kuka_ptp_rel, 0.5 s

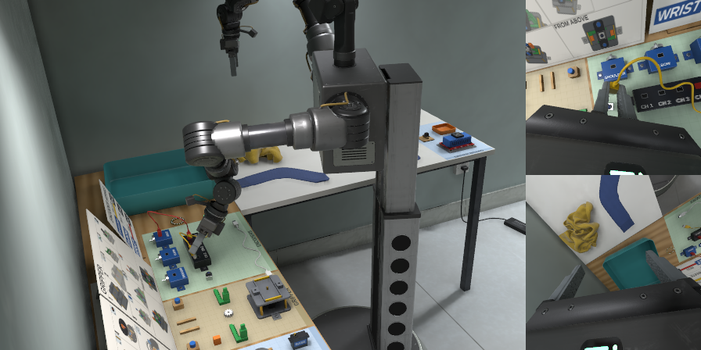R joints -13 136 14 109 -69 41 128, 410 -482 457, 0 0 -100, 0 100 0, 110. L joints 92 11 -132 112 -71 -43 10, 531 200 105, 55 20 -81, -3 -96 -26, 15. Torso joints 796. Base. Camera 247 1624 1074, 4 -89 -46, -100 -1 -7

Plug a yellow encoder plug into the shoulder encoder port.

R: PTP_REL {A1 -0.07, A2 -0.11, A3 0.04, A4 0.18, A5 0.09, A6 -0.19, A7 0.19}
L: PTP_REL {A1 -4.18, A2 -3.10, A3 -2.53, A4 -5.64, A5 -7.12, A6 -10.77, A7 23.82}
L: GRIP(0.0)
SET_torso({t1 1.4})
